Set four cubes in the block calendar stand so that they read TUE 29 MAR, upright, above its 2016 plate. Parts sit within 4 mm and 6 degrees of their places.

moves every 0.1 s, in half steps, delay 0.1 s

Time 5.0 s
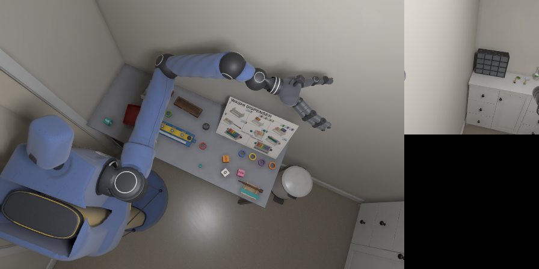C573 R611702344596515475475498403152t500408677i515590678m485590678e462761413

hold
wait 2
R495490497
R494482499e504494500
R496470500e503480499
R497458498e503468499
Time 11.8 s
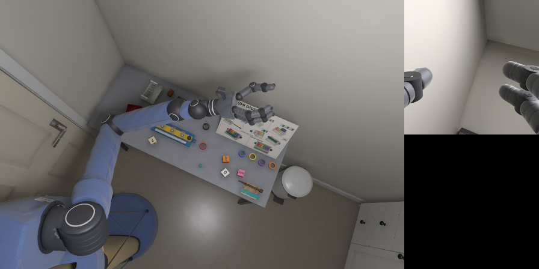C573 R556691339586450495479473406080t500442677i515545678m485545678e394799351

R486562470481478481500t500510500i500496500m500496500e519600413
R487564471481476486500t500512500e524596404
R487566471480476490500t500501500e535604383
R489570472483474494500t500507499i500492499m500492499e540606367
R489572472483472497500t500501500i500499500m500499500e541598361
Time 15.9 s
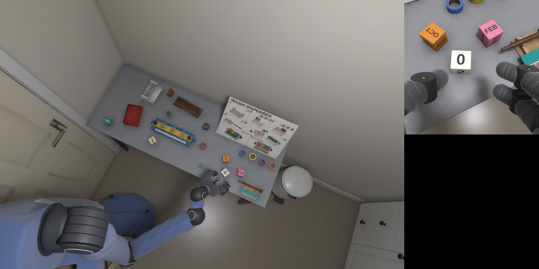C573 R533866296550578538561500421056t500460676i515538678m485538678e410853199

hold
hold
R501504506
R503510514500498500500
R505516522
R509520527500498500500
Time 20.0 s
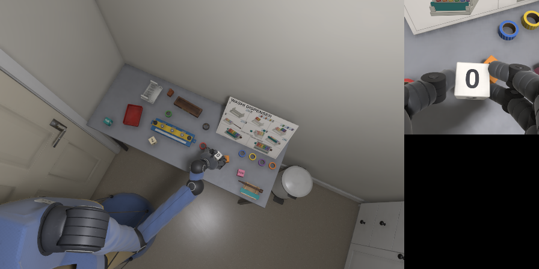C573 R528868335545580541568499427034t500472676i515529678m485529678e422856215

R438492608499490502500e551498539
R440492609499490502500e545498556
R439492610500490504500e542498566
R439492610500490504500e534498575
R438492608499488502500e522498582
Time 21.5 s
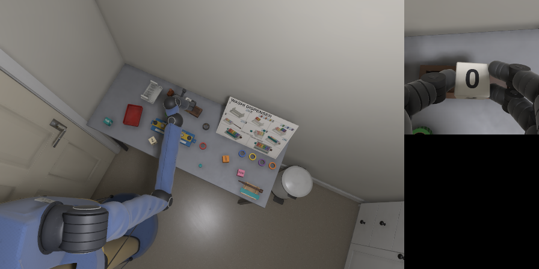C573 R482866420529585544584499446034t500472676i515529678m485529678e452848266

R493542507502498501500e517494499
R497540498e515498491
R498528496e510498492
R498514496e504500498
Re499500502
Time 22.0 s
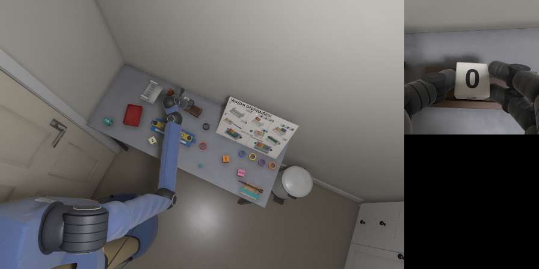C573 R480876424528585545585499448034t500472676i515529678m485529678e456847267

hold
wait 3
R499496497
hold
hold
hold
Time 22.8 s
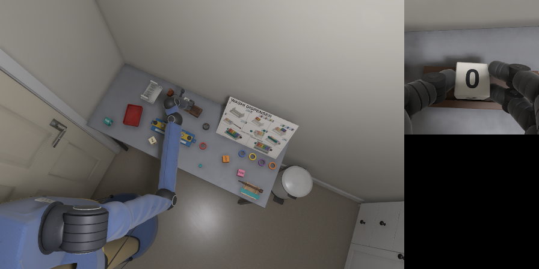C573 R480877424528585545585500448034t500472676i515529678m485529678e456847266

R498498496
R494502494
R491506495
R493506496498498499500
R495506497
R496508500
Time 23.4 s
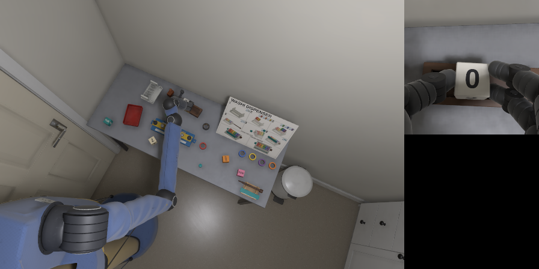C573 R479879423528585545586499448034t500472676i515529678m485529678e457847265

R496508500
R497506501
R500502500
R502500501503500499500
R500498500508500495500
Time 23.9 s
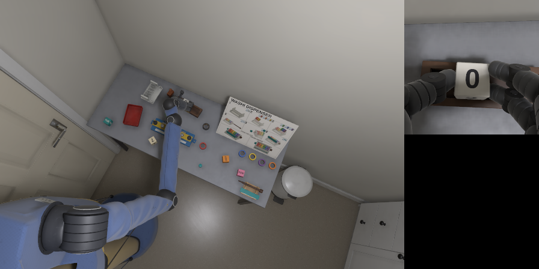C573 R479881423528585545586499448034t500472676i515529678m485529678e458846265

R496500495511500493500e565478472
R495502492514500492500
R495504492514500492500
R494504494
R495500497
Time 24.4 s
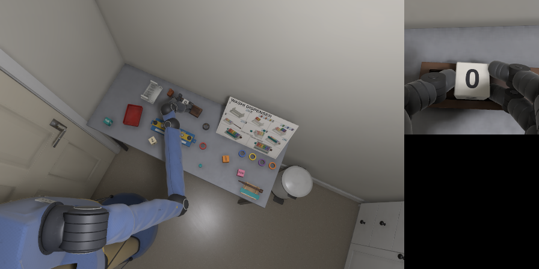C573 R479883423533578553585499448034t500472676i515529678m485529678e472841259

R497498498502498501500
R497500498t500512496i500489497m500490497
Rt500504499i500496499m500496499
Rt500499500i500501500m500501500
Rt500498500i500502500m500502500
Rt500497500i500504500m500504500
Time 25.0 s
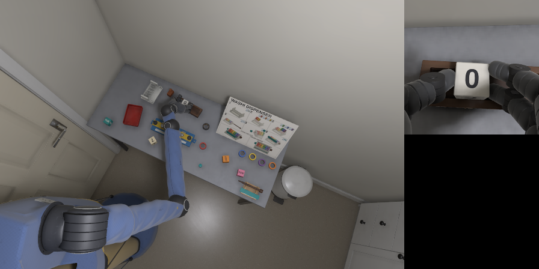C573 R478883422533578554586500449036t500470676i515529678m485529678e473841257

Rt500496500i500504500m500504500
Rt500495500i500504500m500504500
hold
hold
hold
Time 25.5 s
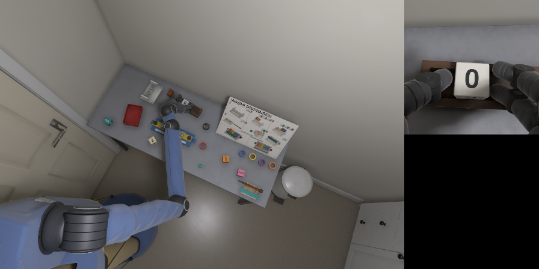C573 R478883422532578554586500449048t500464676i515535678m485535678e473841257

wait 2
R495478492t500496500i500504500m500504500
R491456485
R486434477499500497500
R481422467498498496500
R469422451493488489500e494506480
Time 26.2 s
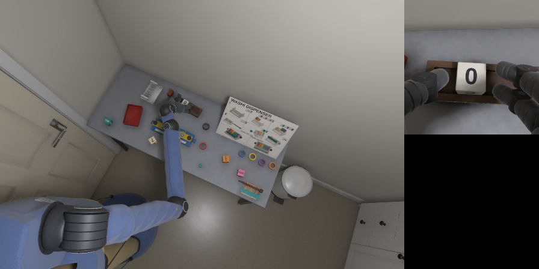C573 R477876420533578554586499449055t500460676i515538678m485538678e472842256

R458436434488478481500e510498469
R445456414478462470500e532488456
R435476396470450460500e540480450
R431484391465442455500e537482452
R425488393461438452500e512496458
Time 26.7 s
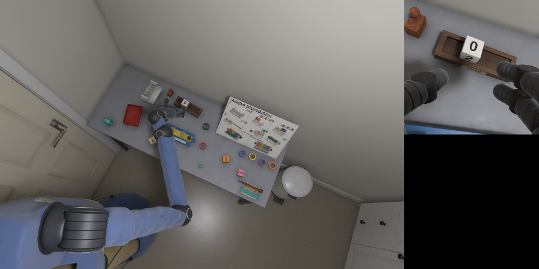C573 R465862400536578552593474474056t500460676i515539678m485539678e480838245

R424492399460436454500e483514463
R428494408460436454500e457528466
R429500416457436455500e437538468
R432502423455436455500
R434506431454438457500
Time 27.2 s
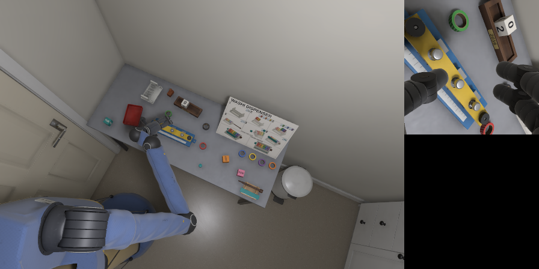C573 R447860375541578548569439540056t500460676i515539678m485539678e482837237

R436510439454438457500
R439512450454436457500
R441516459453436459500
R444520465451436461500e429532496
R446522474453438462500e430530499
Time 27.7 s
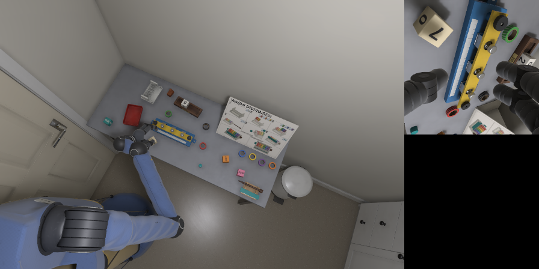C573 R431863360546579541506451587056t500460676i515539678m485539678e466846233

R451526484454442464500e439524507
R459532491458446469500e450518512
R469532497467460477500e468512511
R479528499476474485500e482506510
R488520500488486493500e494502506
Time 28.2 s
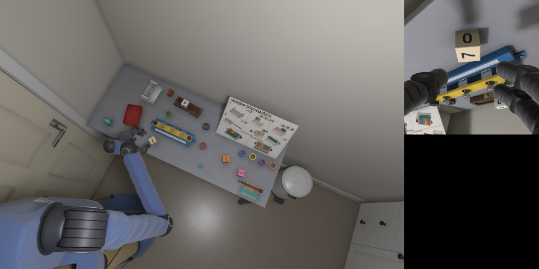C573 R420871356551579535451493587056t500460676i515539678m485539678e452851235

R495512497497494498500
R498504496
R497500498
hold
hold
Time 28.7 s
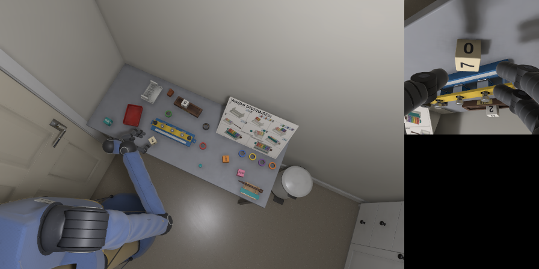C573 R419875356551579534445499584056t500460676i515539678m485539678e452851236

R506514499498500499500
R513530498
R520542503
R524546508
R521542508500500500500t500503500i500497500m500498500
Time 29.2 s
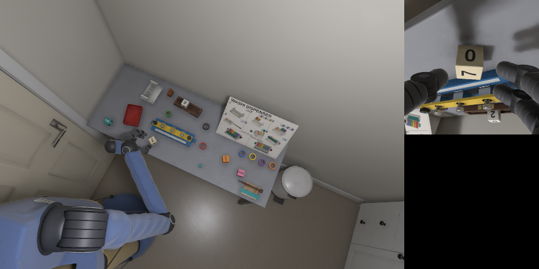C573 R422881356552579533445500584056t500460676i515539678m485539678e457850237

R515530507m500497500
R507518504
R503510502t500509498i500493499m500493499
Rt500502500i500498500m500498500
Rt500507499i500494499m500495499
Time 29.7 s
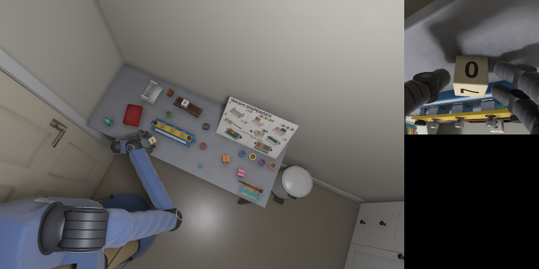C573 R425889358552579533445500584048t500464676i515535678m485535678e465846241

Rt500497501i500501500m500501500
Rt500502501i500497501m500497501
Rt500503501i500496501m500497501
hold
Rt500505500i500494500m500495500
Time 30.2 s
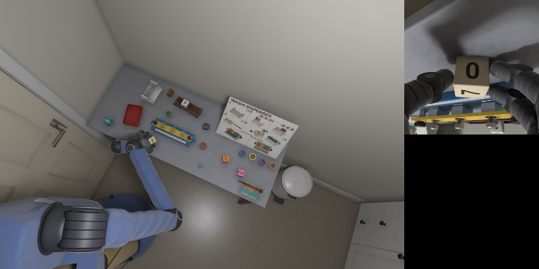C573 R426889358551579533445500584040t500468677i515531678m485531678e465846241

Rt500499500i500499500m500495500
Rt500504499i500496499m500497499
Rt500511496i500491497m500493497
Rt500519494i500487496m500489496
Rt500519494i500487496m500488497
Ri500486496m500488497
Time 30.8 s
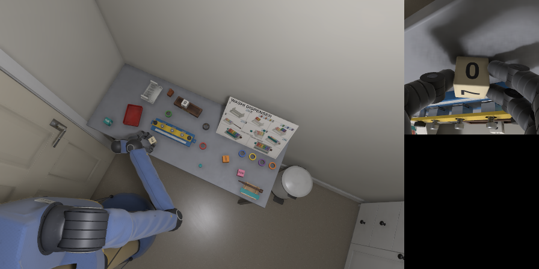C573 R426889358551579533445500584035t500471676i515528678m485528678e465846241

Rm500487496
hold
hold
R498480499e486506492
R498460499e471512482
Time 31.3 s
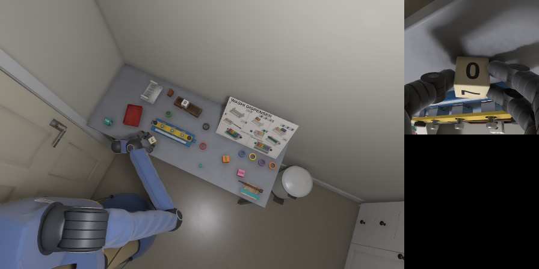C573 R426889358552579533445500584034t500471676i515528678m485528678e465846241

R497440498e458518476
R498426496502502501500e457518478
R500428496509506505500e471510478
R501444494518512513500e497500475
R505468491527520524500
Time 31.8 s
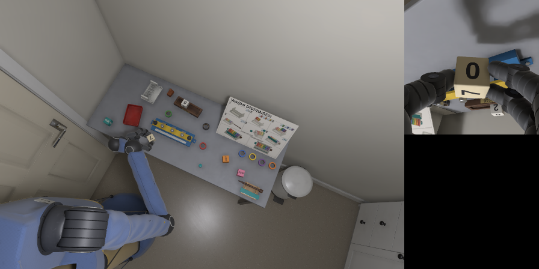C573 R426873358549580535448495585034t500471676i515528678m485528678e455850235

R509488489531526533500
R510498487531526538500
R508500486529526537500
R507500488524522534500e602446488
R503500492517516525500e576458495
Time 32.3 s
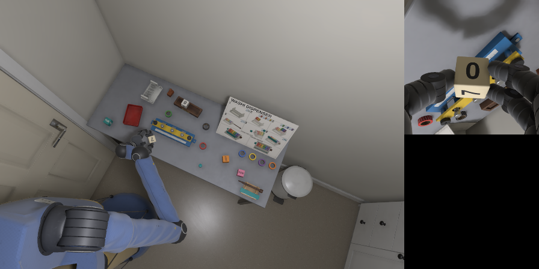C573 R428871355534582546475460588034t500471676i515528678m485528678e471843227

R500500496510510518500e552470497
R499500497506506513500
R500498496506506513500
R500498496506506513500
R500498496507506511500
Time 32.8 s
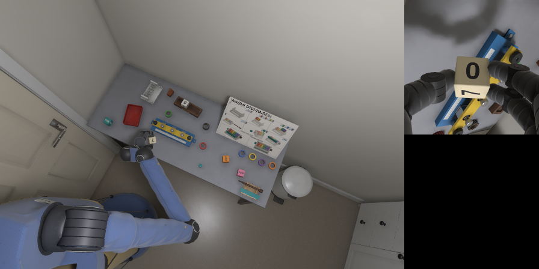C573 R429871355526582551490450586034t500471676i515528678m485528678e487834228

R498498496507506511500
R498496499506506513500e603406557
R500500496505506515500
R503500492507508516500
R505500491506510518500
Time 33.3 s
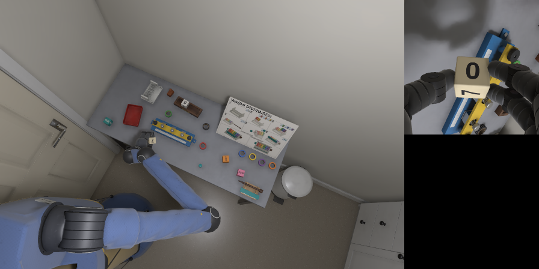C573 R429871354521581555501444583034t500471676i515528678m485528678e511813242

R507500493506510520500e577386536
R502500489508510521500e562402517
R507494493508510521500e548424499
R504496493508508521500e531448484
R507498493510514530500e532446471
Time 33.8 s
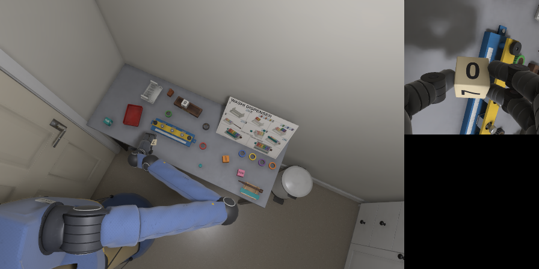C573 R430872353513581558520441578034t500471676i515528678m485528678e528789251

R509502489514524546500e536440454
R513502487515530559500e537432448
R514500485515532563500e535428451
R512500484512530564500e531428461
R511504486508528566500e527434467
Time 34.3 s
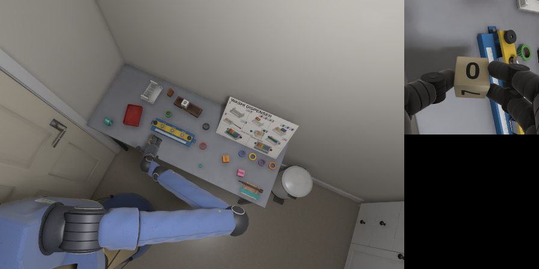C573 R433873350492575566563453562034t500471676i515528678m485528678e536775241

R510504487502526565500
R510504487500524561500
R510512487499518551500
R506524490500512538500
R504536493500506523500
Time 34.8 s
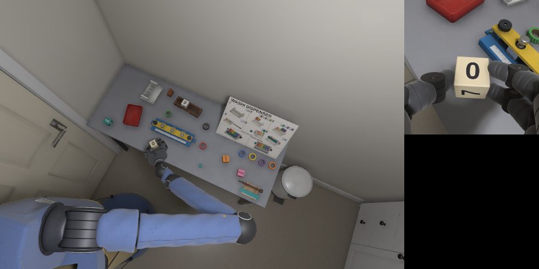C573 R435875348469564571589494545034t500471676i515528678m485528678e541763235

R499546494
R498542496
R497532498500502500500
R499518497
hold
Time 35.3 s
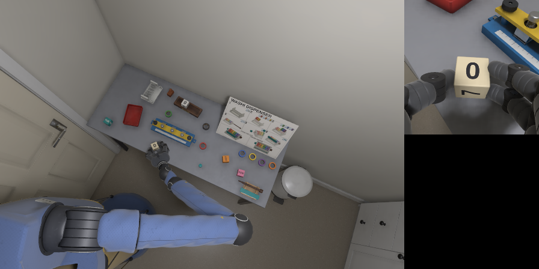C573 R435886347466561571590501543034t500471676i515528678m485528678e538769233

hold
R498498499
R498504499
R497510498
R497512498501500498500
R498510499
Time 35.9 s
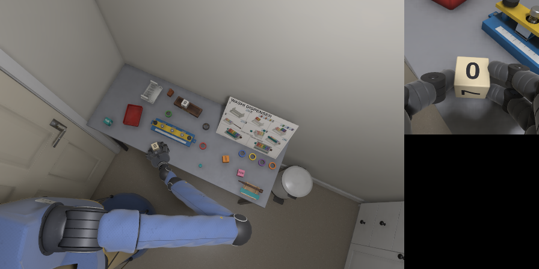C573 R435887347466562571590500543034t500471676i515528678m485528678e538771233

R498506499
R499502497t500513496i500489497m500491498
Rt500504499i500496499m500497499
R498500499t500499500i500501500m500501500
Rt500498500i500502500m500502500
Rt500497500i500503500m500503500
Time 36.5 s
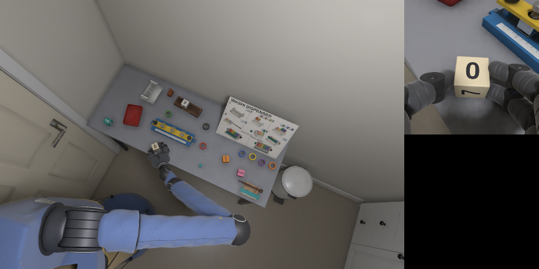C573 R435889347466561571590500543036t500470676i515529678m485529678e537773233

Rt500496500i500504500m500504500
Rt500495500i500505500m500504500
hold
Rm500502500
hold
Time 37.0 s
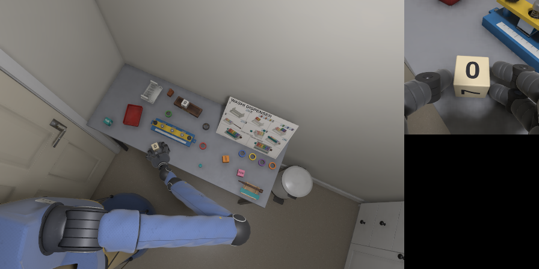C573 R435890347466561571590500543048t500464677i515535678m485534678e537773233

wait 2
R502480489t500496500i500503500m500504500
R505460480
R511440471t500497500
R512428470499496497500
R510434476498490487500
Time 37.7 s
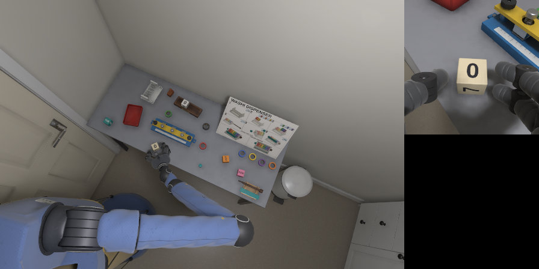C573 R437882344466562571590500543055t500460676i515538678m485538678e540765232

R504450486496484476500
R496468500492474464500
R491484511490464456500
R489494517486456454500
R489496517483454452500
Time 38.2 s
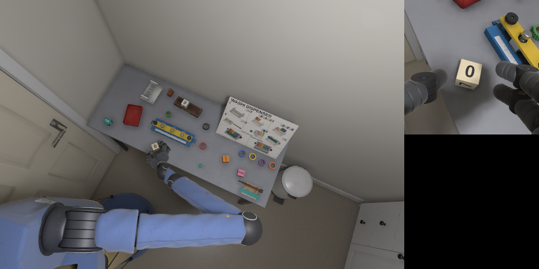C573 R438872341471573562578481559056t500460676i515538678m485539678e544752236

R492494516482454456500
R491494515482454461500
R491494515481452462500e479550572
R492496516480452464500
R491496518477448465500
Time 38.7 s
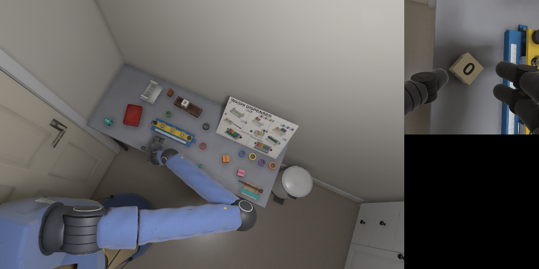C573 R436871345480589541537468588056t500460676i515538678m485539678e541762249

R489496517475446468500
R491494518476448471500
R492496514479460477500
R492498509483474485500
R494496506489480488500
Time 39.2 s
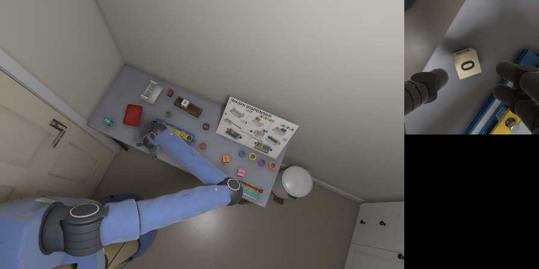C573 R435871349491598517487482597056t500460676i515538678m485539678e530776273

R495496504489480491500
R492498505489480491500e482496552
R491498506489480491500e488474565
R493498507488478493500e490458569
R494496506485478493500e490452569
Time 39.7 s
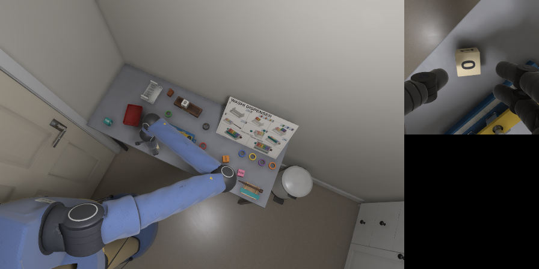C573 R434871350497600507468492594056t500460676i515538678m485539678e525776287

R494496506485476493500e488450568
R494496506487476494500e485452566
R494496506487476494500e483458562
R494496506484472495500e476454570
R493496507480468495500e469444580
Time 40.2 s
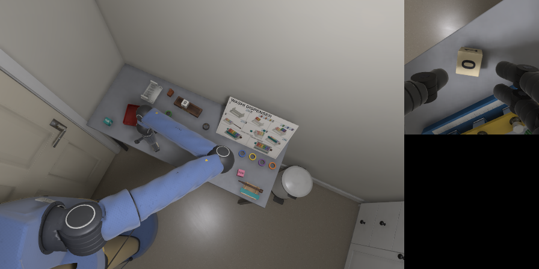C573 R433871352502600495448505585056t500460676i515538678m485539678e521764305

R491496511478464494500e461444586
R490496513474460496500e449444591
R490498513469452497500e436440599
R488496516463446498500e418436609
R487496518458442503500e403440612
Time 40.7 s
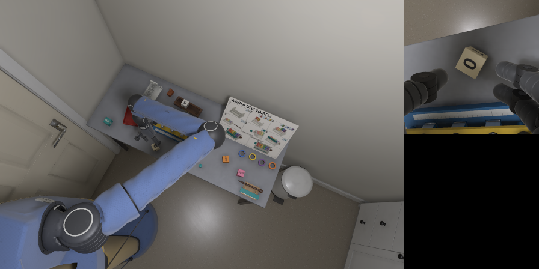C573 R432871355511597476422523558056t500460676i515538678m485539678e509749329

R487496518456444506500e396442603
R488498516457448509500e384442600
R489498517458452511500e378450591
R489498517457454516500e383474576
R489500514456454518500e375490569
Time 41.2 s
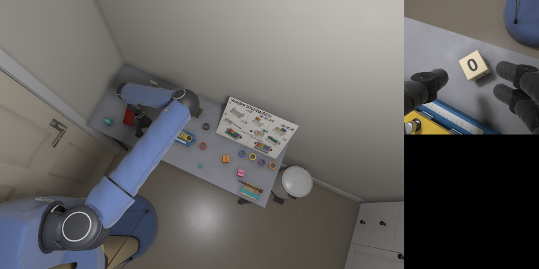C573 R430871359524583450404529503056t500460676i515538678m485539678e481733356

R490504513456458518500e363498566
R489506514458462519500e354504560
R489512510464472516500e369510544
R491516506475480513500e390512533
R496516502486488508500e422510520
